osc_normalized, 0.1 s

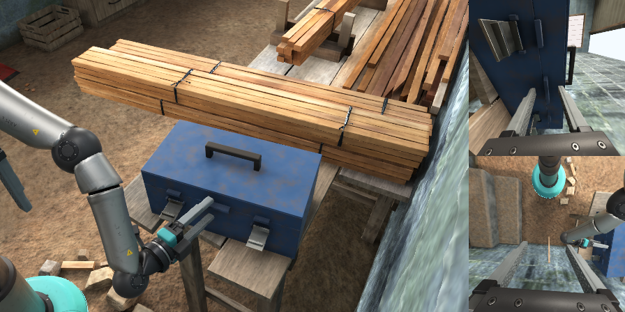R 401 18 425, 0 0 -100, 0 100 0, 80. L 491 358 132, 13 99 -8, -2 8 100, 46. Camera 817 -65 831, -37 61 -70, 86 51 -1

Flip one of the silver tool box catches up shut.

[0.000, 0.000, 0.000, 0.000, 0.000, 0.000, -1.00, -0.077, -0.059, -0.032, -0.060, -0.011, -0.003, -1.00]
